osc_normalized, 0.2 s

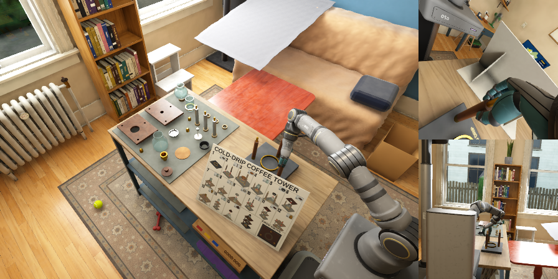R 508 -118 153, 0 0 -100, -28 96 0, 22, tips 13 22 105, 18 58 105, 4 57 106. Base. Camera 284 579 1063, 46 -47 -75, -72 -70 -1

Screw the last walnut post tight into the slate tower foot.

[0.000, 0.000, 0.000, 0.000, 0.000, 0.000, 0.67, 0.001, 0.019, 0.000, 0.000, -0.020, 0.000, -0.001, -0.025, 0.000, 0.000, 0.000, 0.000]
